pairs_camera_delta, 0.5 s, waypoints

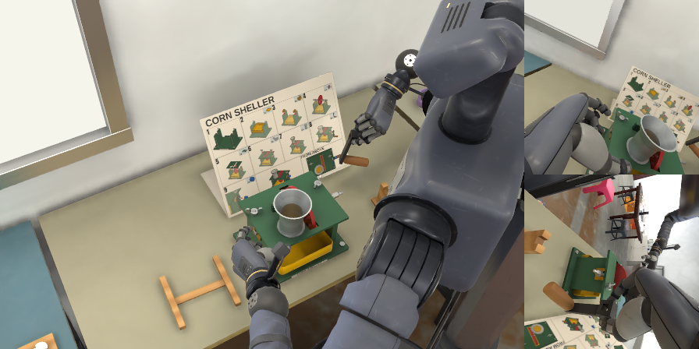R 239 -98 1469, -67 45 59, -6 76 -65, 12, tips 15 27 124, 15 63 125, 7 45 62, -10 43 56, -22 42 51. L 10 139 1236, 43 -24 87, 86 39 -32, 54, tips 14 0 125, 15 -94 126, 6 -44 74, -10 -41 66, -21 -39 60. Base. Camera 2071, 1 -65 -76

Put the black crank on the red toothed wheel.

R: position x=+0 y=+98 z=-6 rotation rx=-0.7 ry=-20.4 rz=-19.4 grip=-12 thumb thumb_x=+0 thumb_y=+12 thumb_z=-3 index index_x=+2 index_y=-12 index_z=-4 middle middle_x=+0 middle_y=-1 middle_z=+1 ring ring_x=+0 ring_y=+0 ring_z=+0 little little_x=+0 little_y=+0 little_z=+0 | L: grip=+1 thumb thumb_x=+0 thumb_y=+0 thumb_z=+0 index index_x=+0 index_y=+0 index_z=+0 middle middle_x=+0 middle_y=+0 middle_z=+0 ring ring_x=+0 ring_y=+0 ring_z=+0 little little_x=+0 little_y=+0 little_z=+0 | base forward=+0 left=+0 turn_left=+0.0
